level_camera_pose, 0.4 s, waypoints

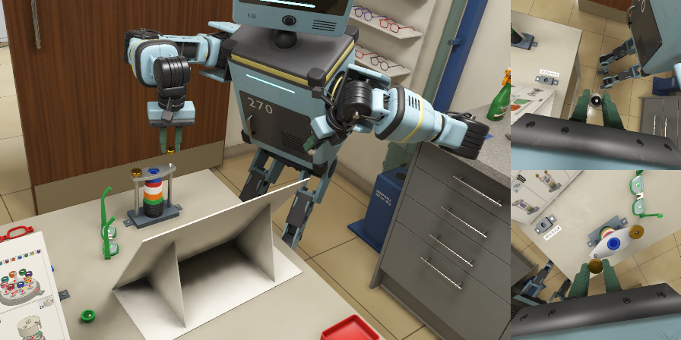R -142 678 1122, 1 100 2, -97 1 -26, 24. L 226 645 1148, -30 85 43, 82 -1 58, 23. Base. Camera 888, 6 54 84, 99 -12 0
R465670530501600502403501474024 L557661537470585543582499558023 B500500500

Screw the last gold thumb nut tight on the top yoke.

R465675531501600502403501474012 L557661537470585544581499558014
